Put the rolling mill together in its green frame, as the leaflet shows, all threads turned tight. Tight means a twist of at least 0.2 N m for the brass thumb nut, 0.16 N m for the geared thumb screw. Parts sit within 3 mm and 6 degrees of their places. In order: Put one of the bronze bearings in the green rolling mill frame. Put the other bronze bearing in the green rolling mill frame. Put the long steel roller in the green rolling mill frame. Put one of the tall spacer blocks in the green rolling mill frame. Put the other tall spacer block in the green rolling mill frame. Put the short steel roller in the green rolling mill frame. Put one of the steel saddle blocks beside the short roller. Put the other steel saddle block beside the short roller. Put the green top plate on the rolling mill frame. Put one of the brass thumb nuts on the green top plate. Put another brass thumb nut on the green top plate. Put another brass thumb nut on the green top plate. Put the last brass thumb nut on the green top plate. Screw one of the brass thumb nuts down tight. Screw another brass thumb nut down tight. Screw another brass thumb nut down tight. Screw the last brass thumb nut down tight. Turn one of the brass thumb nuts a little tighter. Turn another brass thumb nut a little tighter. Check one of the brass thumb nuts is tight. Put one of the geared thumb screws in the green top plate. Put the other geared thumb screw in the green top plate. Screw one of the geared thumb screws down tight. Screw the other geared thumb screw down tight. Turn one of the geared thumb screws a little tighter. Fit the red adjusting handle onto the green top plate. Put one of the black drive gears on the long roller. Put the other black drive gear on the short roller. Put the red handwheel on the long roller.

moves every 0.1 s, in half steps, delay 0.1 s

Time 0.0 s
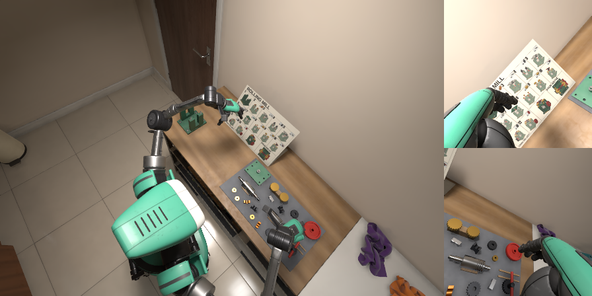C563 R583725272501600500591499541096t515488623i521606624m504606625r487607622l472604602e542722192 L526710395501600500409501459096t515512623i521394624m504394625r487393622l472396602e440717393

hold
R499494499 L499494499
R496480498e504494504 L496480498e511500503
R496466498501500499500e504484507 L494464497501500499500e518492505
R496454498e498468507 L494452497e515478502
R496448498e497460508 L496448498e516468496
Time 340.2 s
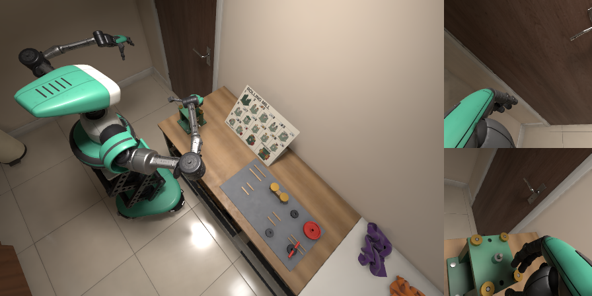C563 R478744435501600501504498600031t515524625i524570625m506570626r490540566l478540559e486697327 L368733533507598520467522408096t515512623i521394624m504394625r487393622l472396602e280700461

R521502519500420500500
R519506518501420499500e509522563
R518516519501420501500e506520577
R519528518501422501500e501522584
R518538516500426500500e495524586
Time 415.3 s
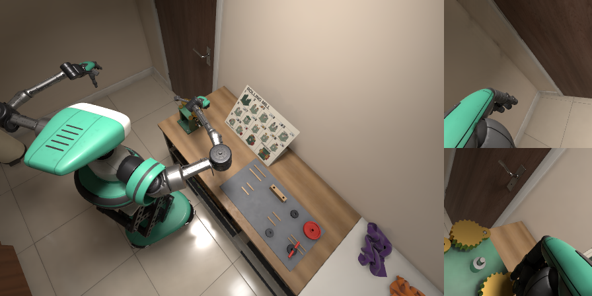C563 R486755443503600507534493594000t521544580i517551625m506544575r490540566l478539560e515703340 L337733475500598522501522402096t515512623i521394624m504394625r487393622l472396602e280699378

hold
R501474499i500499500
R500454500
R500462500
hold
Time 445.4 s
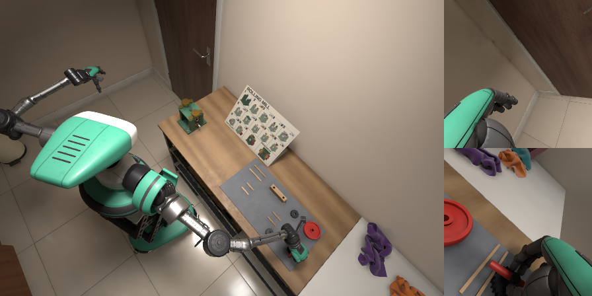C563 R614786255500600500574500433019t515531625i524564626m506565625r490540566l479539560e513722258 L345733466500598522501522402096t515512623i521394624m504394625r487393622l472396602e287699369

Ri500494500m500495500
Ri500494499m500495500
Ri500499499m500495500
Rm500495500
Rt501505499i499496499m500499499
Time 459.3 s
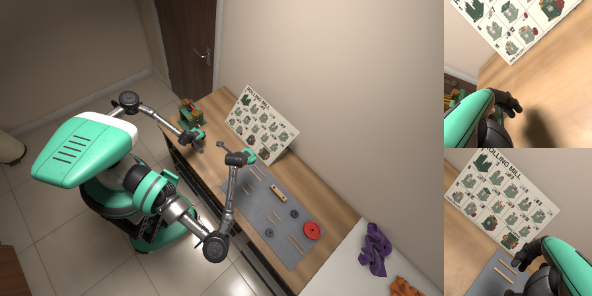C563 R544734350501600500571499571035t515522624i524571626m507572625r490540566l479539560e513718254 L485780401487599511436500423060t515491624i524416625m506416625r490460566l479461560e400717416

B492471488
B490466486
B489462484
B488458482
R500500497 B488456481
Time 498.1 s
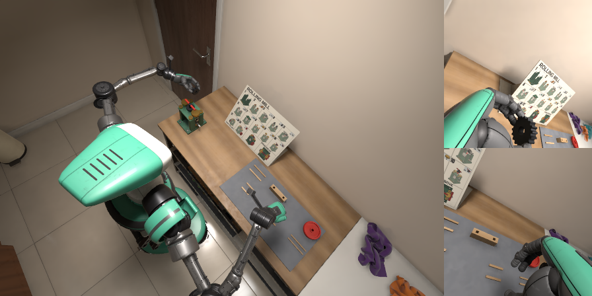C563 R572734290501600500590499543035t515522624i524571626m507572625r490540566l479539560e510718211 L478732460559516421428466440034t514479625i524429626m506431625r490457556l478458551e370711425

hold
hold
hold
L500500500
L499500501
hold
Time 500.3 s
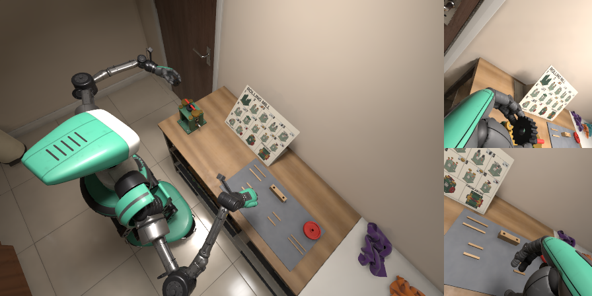C563 R544734303501600500590499543035t515522624i524571626m507572625r490540566l479539560e483718224 L449732473560515421428466439034t515479624i524429626m506431625r490457556l478458551e342711437

hold
hold
L497524500
L501552499
L501576499
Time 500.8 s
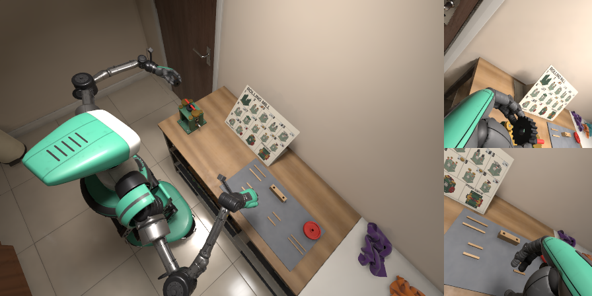C563 R544734303501600500590499543035t515522624i524571626m507572625r490540566l479539560e483718224 L449733473559515421428466439034t515479624i524429626m506431625r490457556l478458551e342711437

L500590500
L497600500
L497602500
L504594493
L512580486
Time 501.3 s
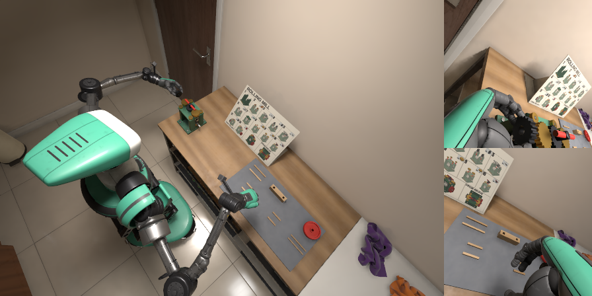C563 R544734303501600500590499543035t515522624i524571626m507572625r490540566l479539560e483718224 L449758473559515421428466439034t515479624i524429626m506431625r490457556l478458551e346721438

L516558479e513540496
L516540479e506530495
L510520485
hold
hold
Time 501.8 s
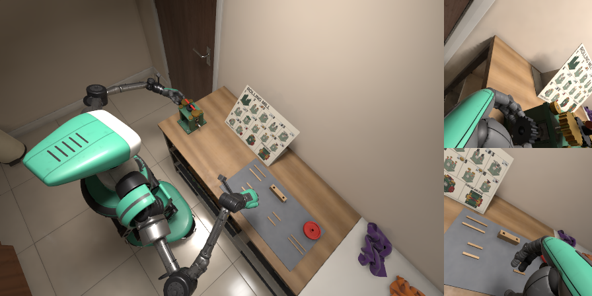C563 R544734303501600500590499543035t515522624i524571626m507572625r490540566l479539560e483718224 L453772469559515421428466439034t515479624i524429626m506431625r490457556l478458551e349730437

hold
L504498496494500505500
L512498492488500508500e504508499
L512498492491500505500e503512497
L507500493e500510497
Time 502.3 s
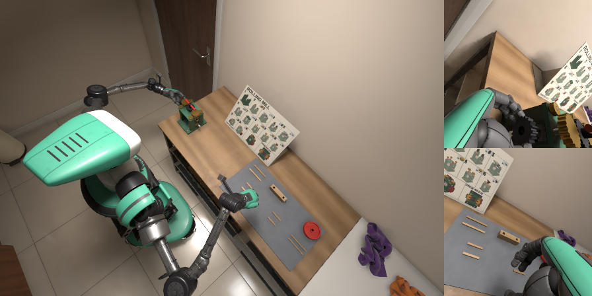C563 R544734303501600500590499543035t515522624i524571626m507572625r490540566l479539560e483718224 L455772468559513420430460441034t515479624i524429626m506431625r490457556l478458551e349730437

L504498493e497506497
L504498493
L504500493
L506498495
hold
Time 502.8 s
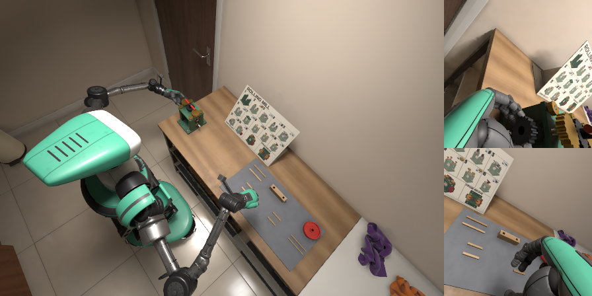C563 R544734303501600500590499543035t515522624i524571626m507572625r490540566l479539560e483718224 L456772466559513420430460441034t515479624i524429626m506431625r490457556l478458551e349732436

hold
hold
L503500494e499508496
L507500490499498499500e497512494
L509500489e499512496
L507500490e497506497
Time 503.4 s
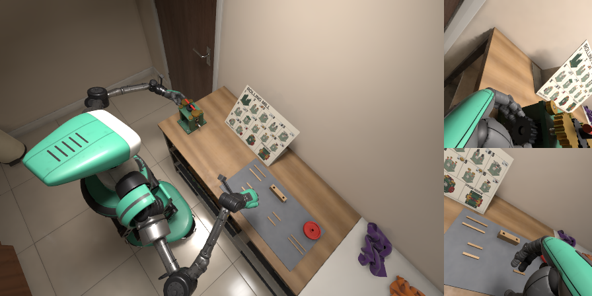C563 R544734303501600500590499543035t515522624i524571626m507572625r490540566l479539560e483718224 L457772465559513421430460441034t515479624i524429626m506431625r490457556l478458551e349733436

L506498492e499506499
L503498494e499506499
L503498497
hold
hold
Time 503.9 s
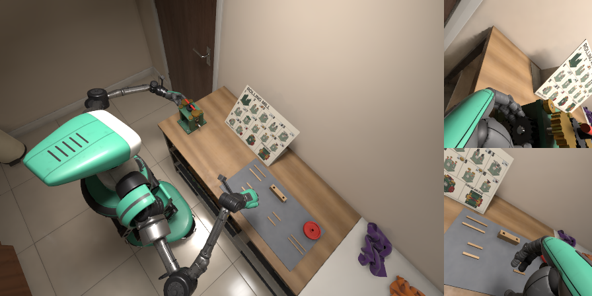C563 R544734303501600500590499543035t515522624i524571626m507572625r490540566l479539560e483718224 L458772463560513421430460441034t514479624i524429626m506431625r490457556l478458551e349735435

hold
hold
hold
L500498497
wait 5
Rt500493501i500510499m500503500r500500501 Lt504475493i498514497
Rt498475500i500525497m500519499r499502515l500499504
Rt499460494i498542490m499537494r497524541l499507529
Rt501453483i497546483m498544488r496566544l495540545
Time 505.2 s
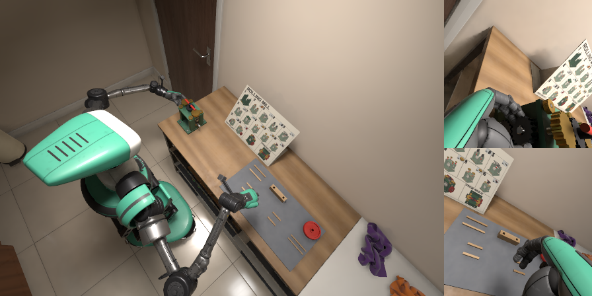C563 R544734303501600500590499543065t514506625i524589624m507584625r490540576l479538563e483718224 L458772463560513421430460441034t515479624i524429626m506431625r490457556l478458551e349735435

Rt500469485m498536486r497581523l489578524
Rt499482488i499516490r501559500l491577493
Rt501492493m499511493l496542483
Rt501496496r501513493l501512489
R504502499t501502502i500497503m500497503r500503501l503499501 Lt502481495i498510497m500508497
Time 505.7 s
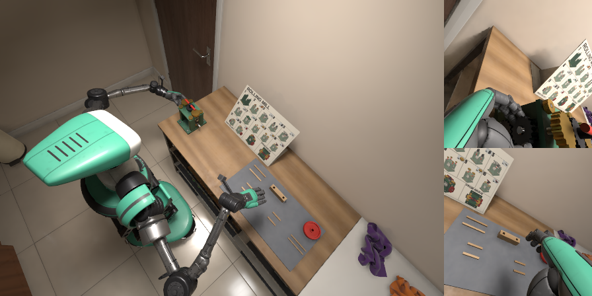C563 R544734303501600500590499543096t514465608i521629607m504629609r488623609l469621588e483718224 L458772463560512421430460441034t515479624i524429626m506431625r490457556l478458551e349735435

R527518502499498499500t500511509i500491508m500490509r500494506l503493507 Lt501494499i499504499m500503499
R552534509496498498500t500512509i500488510m500488510r500488509 Lt500501500i500499500m500499500
R577550513496496498500t500511507i500487509m500489508r500494504l501496504 Lt500501500m500499500
R593560515494496497500i500493505m500494504r500495503l500496504 Lt500501500i500498500m500498500
R601566515494496497500t500504502i500496502m500496502r500497503 L501500499t500502500i500498500m500498500
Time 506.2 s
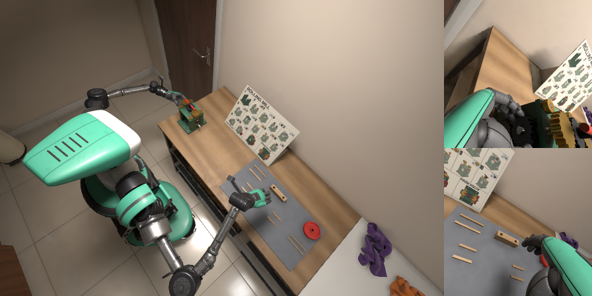C563 R557742305501600497589500545096t515477617i521616618m504616620r488618615l472615595e487715226 L458772463560512421430460441039t515481624i524427626m506429625r490457556l478458551e349735435

R603568516495496494500t500498500i500497501 L499500501t501505500i500494500m500495500r500501501l500501501
R604570515495496494500t500504501i500492503m500495501 L487500515t501510500i500490500m500489500r500500503
R604570515495496494500t500497498i500500501m499500500 L472494532t500508500i500491500m500490500r500501504l501502505
R601568515496496496500t500503501i500501500m499500500 L466468540501500501500m500493500r500503504l501501504
R597564513497496494500t500510504i500497501m500499501e551488567 L460440540506500503500t500501500r500502506l501501506
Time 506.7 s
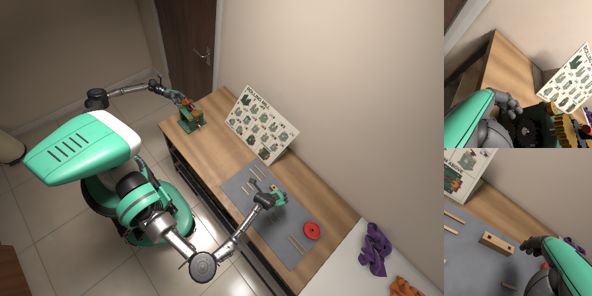C563 R584761309504600492588501548096t515479618i521611621m504612621r488615618l472612597e501710238 L455771467560513421430460441058t515490624i523416626m506417625r490458559l478460554e349735435

R583556510497496494500t500502501i500500499m500501500e544490565 L439426532525494515500r500500504
R566542507497496494500t500503501i500498501m501499500 L420426520546488526500r500499503l500501503
R538524503t500495498i500504498m500502499 L408432512560484532500r500500502
Ri500503499 L406438508565484535500l500500501
L405442506565484538500
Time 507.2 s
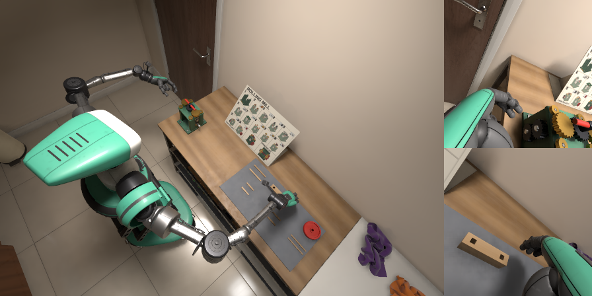C563 R601772311506599489586500551096t515483620i521611620m504613621r488615618l472612597e511708254 L436754475561550438444472422060t515491624i524416626m506416625r490459565l478461559e332714431

L408444507562484540500e450368426
L409446508561484545500e475360420
L412446508558484547500e503352412
L415448508553484549500e530352409
Rt500499500 L421452506551486549500e537382414
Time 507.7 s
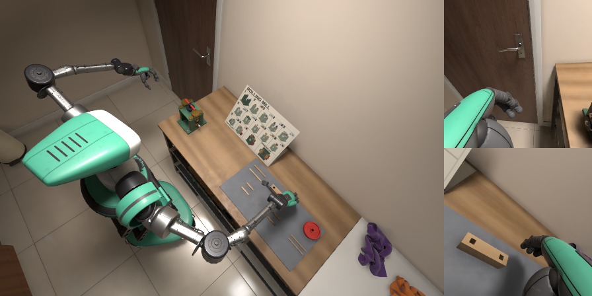C563 R601772311507599490586499551096t515481619i521613620m504614621r488615618l472612597e511708254 L410742479537592488463503407060t515491624i523416626m506416625r490460566l479461559e322677411

L433458505544488544500e518436434
L446468504534490534500e493482457
L466482507521492519500e488502481
hold
hold
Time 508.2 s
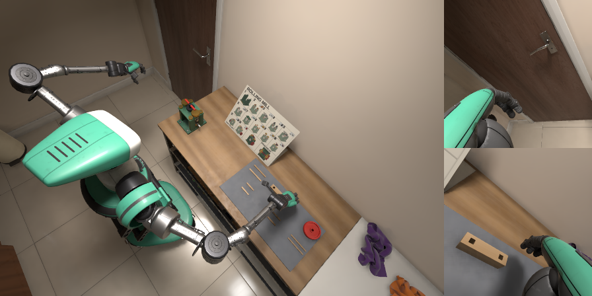C563 R601772311507599490586499551096t515480619i521613620m504614621r488615618l472612597e511708254 L396734481508598520468521408060t515491624i523416626m506416625r490460566l479461559e325661395

hold
hold
hold
B501497500
B503487500
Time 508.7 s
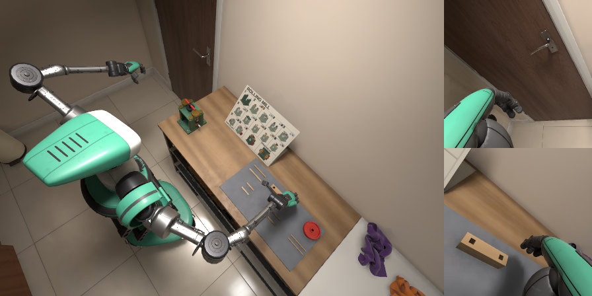C563 R601772311507599490586499551096t515480619i521613620m504614621r488615618l472612597e511708254 L396734481508598520468521408060t515491624i523416626m506416625r490460566l479461559e325661396

B506474500
B510462500
B513451500
L510494493 B514444500
R503504497500500500500 B515441500
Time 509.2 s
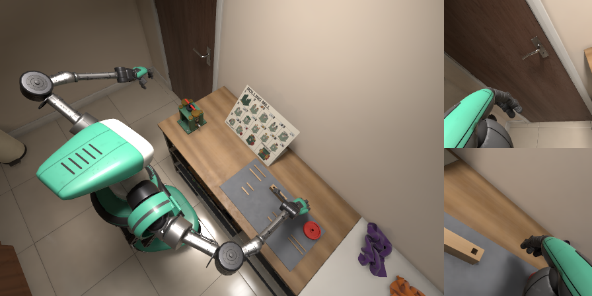C563 R617771300507599490586499551096t515480619i521613620m504614621r488615618l472612597e524708245 L411734470508598520468521408060t515491624i523416626m506416625r490460566l479461559e338661386

B515442500
R497496503 B514446500
B511453500
R497496503 B509463500
B506476500
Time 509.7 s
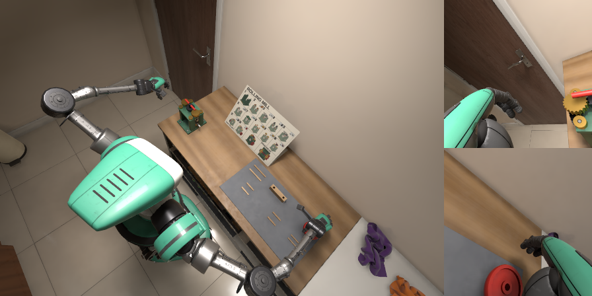C563 R641772283507599490586499551096t515480619i521613620m504614621r488615618l472612597e548708227 L436733453507598520468521408060t515491624i523416626m506416625r490460566l479461559e362661369

B503489500
hold
hold
hold
hold
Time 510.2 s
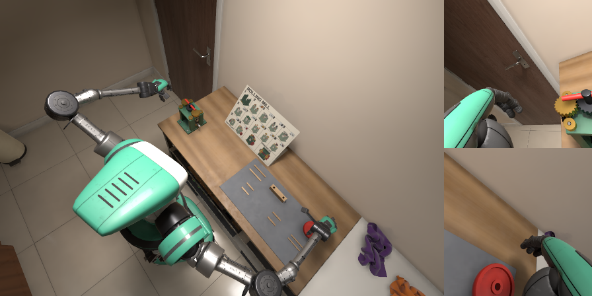C563 R644771281508599489586499551096t515480619i521613620m504614621r488615618l472612597e554708223 L438734451508598520468521407060t515491624i523416626m506416625r490460566l479461559e368661365

hold
R503516494
R502528493
R502532493500502500500
R503528494
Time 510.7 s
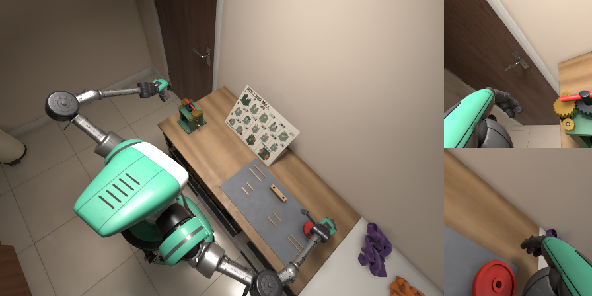C563 R645776280507599489586499551096t515480619i521613620m504614621r488615618l472612597e554709224 L439734451508598520468521408060t515491624i523416626m506416625r490460566l479461559e368661365

R504518496
hold
hold
hold
hold
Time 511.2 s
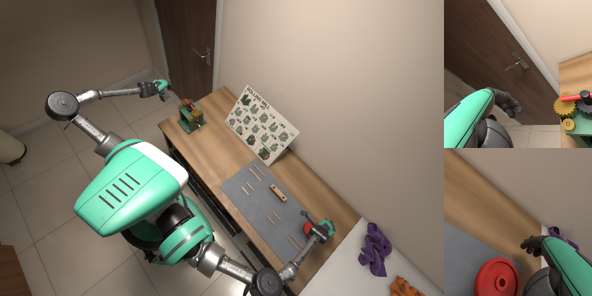C563 R645779279507599490586499550096t515480619i521613620m504614621r488615618l472612597e554710225 L439734451508598520468521408060t515491624i523416626m506416625r490460566l479461559e368661365

hold
R499500501
hold
hold
hold
R497516500501500501500
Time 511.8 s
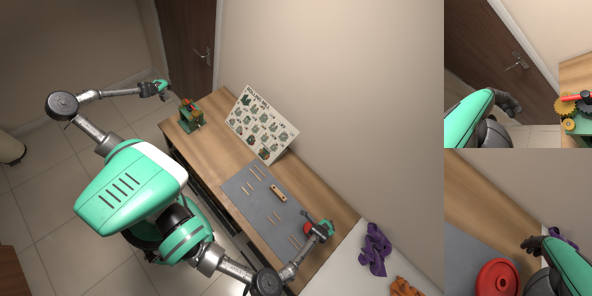C563 R645779279507599490586499550096t515480619i521613620m504614621r488615618l472612597e554710224 L439734451508598520468521408060t515491624i523416626m506416625r490460566l479461559e368661365

R497532500
R497540500
R499538501
R499532501
R500522500
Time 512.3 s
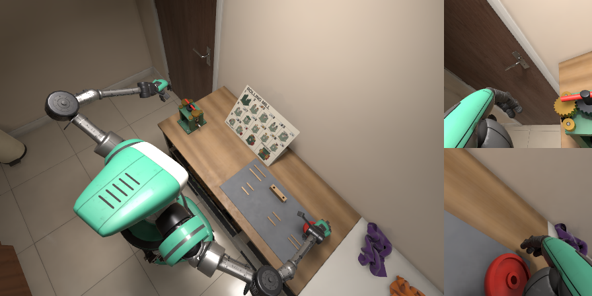C563 R645787279506599490586500550096t515480619i521613620m504614621r488615618l472612597e555712226 L439734451508598520468521408060t515491624i523416626m506416625r490460566l479461559e368661365

R500512500
hold
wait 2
Rt500506503i500495503m500495503r500493503l500496503
hold
Rt500506503i500494503m500495503r500494503l500496503
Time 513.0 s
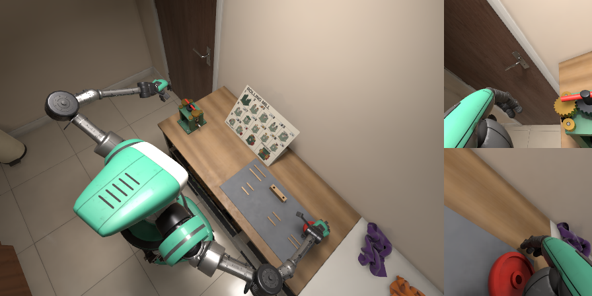C563 R645789280506599490586499550096t515480619i521613620m504614621r488615618l472611597e555713227 L439734451508598520468521408060t515491624i523416626m506416625r490460566l479461559e368661365

Rt500504502i500494503m500495502r499496502l500494504
Rt500505502m500495501r499496501
Rt500505502i500496502m500495501r500495500l500495503
Rt500504501i500496501m500495500r500495500l500497502
Rt500504501i500495501m500494500r500495500l501496502
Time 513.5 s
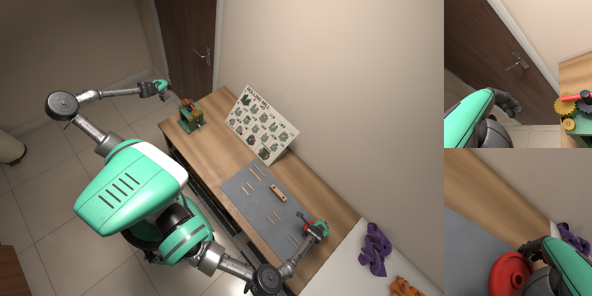C563 R645789280506599490586499550096t515489624i521604625m504604625r487604622l472602603e555713227 L439734451508598520468521408060t515491624i523416626m506416625r490460566l479461559e368661365

Rt500506500i500499500m500495500r500495500l501496502
Rt500502501i500504499m500494501r500495500l500496502
R499500499m500494500r500495500l500497502
Rt500503501m500501500r500498500l500499501
Rt500516502i500496501m500498500
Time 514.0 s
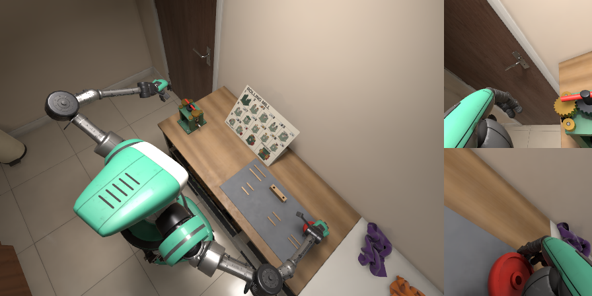C563 R645789280506599490586499550094t515491624i521602625m504597625r487596621l472596606e555713227 L439734451508598520468521408060t515491624i523416626m506416625r490460566l479461559e368661365

Rt501528502i500488503m500494500
Rt501535501i499484503m500488500
Rm500487500r500495501
Rt500532500i499485503m501486500r500493501
hold
Rr501495500
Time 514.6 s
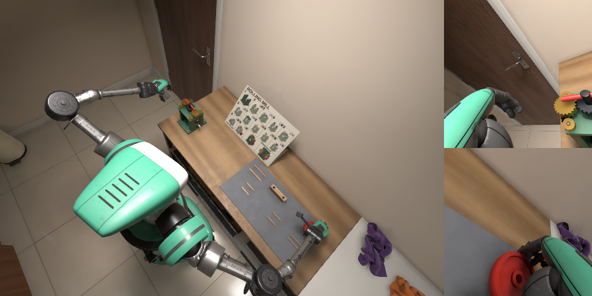C563 R644789279506599490586499550087t516497625i521600626m504598625r487594622l473595607e555713227 L439734451508598520468521408060t515491624i523416626m506416625r490460566l479461559e368661365

Rt499533500
hold
Rm501488500r500497500
R500496500
R500478500
R498456504501500501500
R485440525510500507500
R469434548518498513500
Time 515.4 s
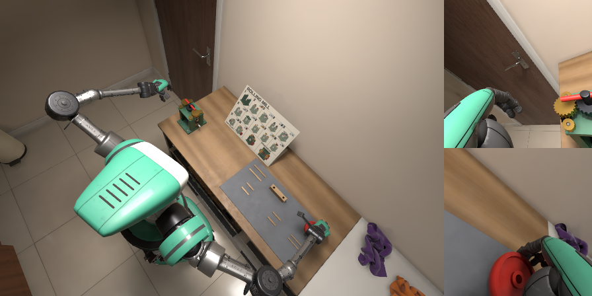C563 R644785280506599491587500550088t515496625i521599626m504598626r487594622l473595607e555712225 L439734451508598520468521408060t515491624i523416626m506416625r490460566l479461559e368661365

R455436569526498519500e497482494
R446442583532500525500e501486501
R443446588533500527500e500488503
R442452590536498527500
R439460593537498528500
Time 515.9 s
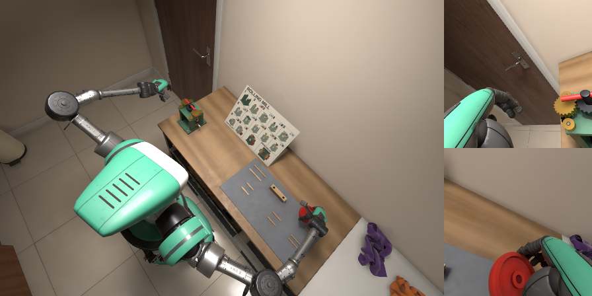C563 R632770299488598514586503551087t514496625i521599626m504598626r487595622l472595607e554709224 L439734451508598520468521408060t515491624i523416626m506416625r490460566l479461559e368661365

R436476595536500530500
R436488598537500531500
R436498598539500530500
R436502598539500530500e512514527
R436504598537500531500e512520530
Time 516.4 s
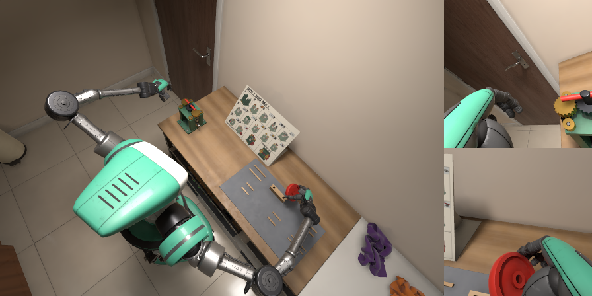C563 R614764325464582545584508554087t514496625i521599626m504598626r487595622l473595607e556711228 L439734451508598520468521408060t515491624i523416626m506416625r490460566l479461559e368661365

R434504599536500532500e513530537
R434508599536498532500e511542541
R435502601537500531500e506556541
R434508599536500532500e498578542
R433508598536500532500e491596549
